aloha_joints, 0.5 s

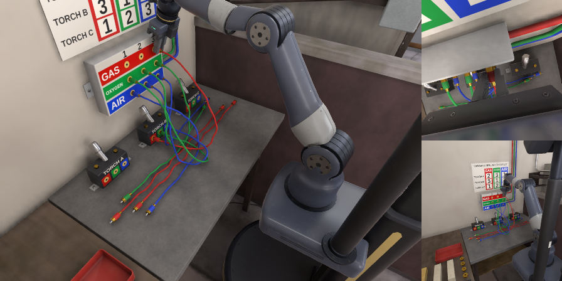R joints 9 45 34 3 79 -10, 709 -91 317, 36 0 -93, 1 -100 0, 15. Torso joints 462. Base. Camera 88 620 748, 35 -63 -69, -86 -51 3
[0.159, 0.792, 0.597, 0.059, 1.383, -0.166, 0.13, 0.462, 0.000, 0.000, 0.000]

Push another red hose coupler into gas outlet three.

[0.160, 0.787, 0.608, 0.060, 1.377, -0.168, 0.25, 0.462, 0.000, 0.000, 0.000]
